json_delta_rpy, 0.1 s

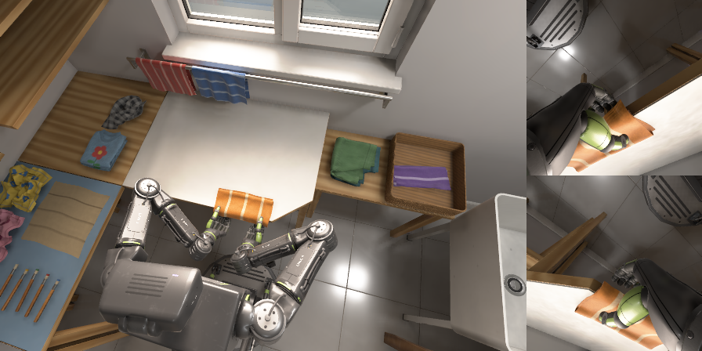R 354 -98 795, 99 0 -16, -16 0 -99, 61, tips 15 9 125, 21 85 126, 4 85 125, -12 87 121, -27 89 109. L 357 89 797, 98 -1 -17, 17 1 98, 56, tips 15 -12 125, 21 -82 126, 4 -84 125, -13 -86 121, -28 -88 109. Base. Camera 142 -238 1887, 36 16 -92, 25 -97 -7

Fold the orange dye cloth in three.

{"right": {"position": {"x": 0.7, "y": 0.0, "z": 0.1}, "rotation": {"roll": 0.1, "pitch": -1.9, "yaw": 0.0}, "grip": 0.66}, "left": {"position": {"x": 0.4, "y": 0.4, "z": 0.0}, "rotation": {"roll": 0.1, "pitch": -1.9, "yaw": 0.0}, "grip": 0.66}}
